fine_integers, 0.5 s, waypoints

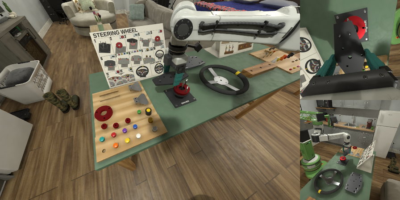R 833 -79 134, 1 0 -100, -100 0 -1, 87. Base. Camera 512 166 442, 58 -24 -78, -39 -92 0
83349,-7933,13419,-22145,22192,-54,8697,0,0,0

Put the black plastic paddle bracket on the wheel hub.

80811,-14581,12259,-22160,22220,-33,7700,26,-16,2
